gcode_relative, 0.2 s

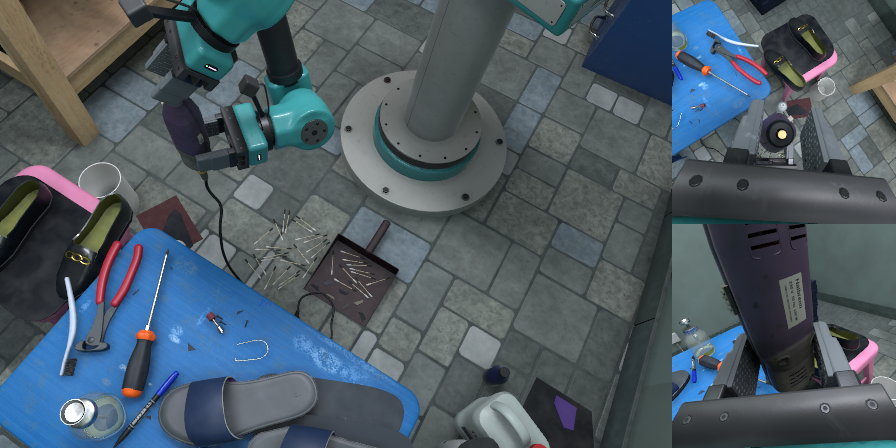R 722 -23 209, 94 -35 6, -35 -94 0, 53. L 736 -29 375, 64 -30 -70, -43 -91 0, 38. Camera 895 433 917, -32 -27 -91, -74 67 7

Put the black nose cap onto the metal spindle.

T1 G91 G1 X0.0 Y0.0 Z0.0 A0.0 B0.0 C0.0 S13.3
T2 G91 G1 X0.0 Y0.0 Z0.0 A0.0 B0.0 C0.0 S46.6
